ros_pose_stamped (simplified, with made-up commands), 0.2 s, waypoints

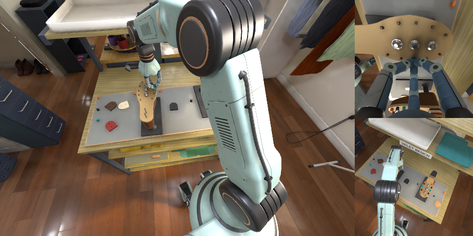R 537 90 198, 0 -1 -100, 72 -70 1, 0, tips 0 -8 147, 7 4 148, -7 4 148. Base. Camera 36 181 661, 49 -22 -84, -41 -91 0
pose: {position: {x: 0.5372, y: 0.0902, z: 0.1980}, orientation: {x: 0.921, y: 0.389, z: 0.000, w: 0.003}}
gripper: {position: 0.0003}
thumb: {thumb_x: 0.0000, thumb_y: -0.0082, thumb_z: 0.1470}
index: {index_x: 0.0072, index_y: 0.0040, index_z: 0.1476}
middle: {middle_x: -0.0069, middle_y: 0.0042, middle_z: 0.1479}
base: {forward: 0.0000, left: 0.0000, turn_left: 0.000}

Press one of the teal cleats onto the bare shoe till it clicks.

pose: {position: {x: 0.5372, y: 0.0902, z: 0.1860}, orientation: {x: 0.921, y: 0.389, z: -0.001, w: 0.003}}
gripper: {position: 0.0000}
thumb: {thumb_x: 0.0000, thumb_y: -0.0032, thumb_z: 0.1440}
index: {index_x: -0.0018, index_y: -0.0010, index_z: 0.1426}
middle: {middle_x: 0.0021, middle_y: -0.0008, middle_z: 0.1429}
base: {forward: 0.0000, left: 0.0002, turn_left: 0.000}
